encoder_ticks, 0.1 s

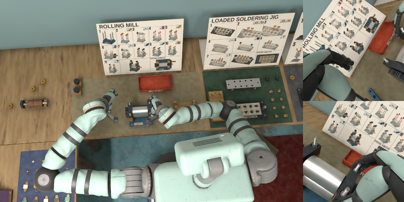R joints 69 9 -63 108 62 -119 140, 400 150 119, 0 34 -94, 100 0 0, 66, tips 13 0 105, 18 79 106, 4 79 105. L joints 5 95 12 131 102 -70 47, 407 320 211, -1 -1 -100, -94 34 0, 81, tips 13 9 104, 18 -88 105, 3 -88 106. Torso joints 228. Base. Camera 15 183 1364, 32 -3 -95, -8 -100 1
2833,2147,1327,3274,2758,695,3643,66,13,0,105,18,79,106,4,79,105,2103,3124,2185,3541,3213,1250,2581,81,13,9,104,18,-88,105,3,-88,106,228,0,0,2048

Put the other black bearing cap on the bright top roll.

2830,2149,1325,3275,2755,698,3640,52,14,29,103,18,60,106,4,69,105,2102,3124,2185,3541,3212,1250,2581,80,13,9,104,18,-88,105,3,-88,106,228,0,0,2048
